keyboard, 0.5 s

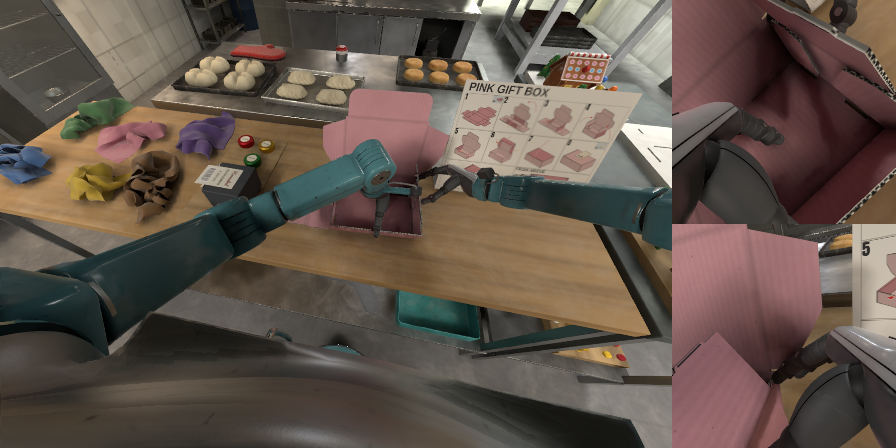R 252 473 448, -79 60 8, 16 9 98, 92, tips 19 -14 121, 24 81 129, 4 106 126. L 117 502 348, 4 93 -37, -24 -35 -90, 96, tips 15 8 122, 21 -106 124, 9 -116 123. Base. Camera 543, 0 83 56, 100 0 0

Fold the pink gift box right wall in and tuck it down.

R> a11 r28 s7 i1 q3 j5 x6 thumb -3 7 3 index 2 -19 9 middle 0 -6 0 L> d3 r11 w6 i3 l1 middle -5 7 1
